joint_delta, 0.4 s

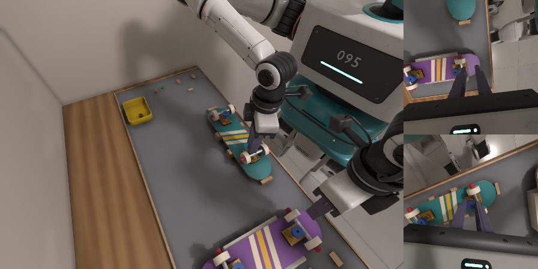R joints 113 23 -108 125 -76 72 134, 310 -58 90, 0 0 -100, 61 79 0, 23. L joints 96 49 -82 127 101 -97 -20, 343 172 143, 0 -1 -100, -99 15 0, 23. Torso joints 305. Base. Camera 621 144 588, -33 -51 -79, -82 57 -2

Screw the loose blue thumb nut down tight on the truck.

R500500500500500500505515 B500500500
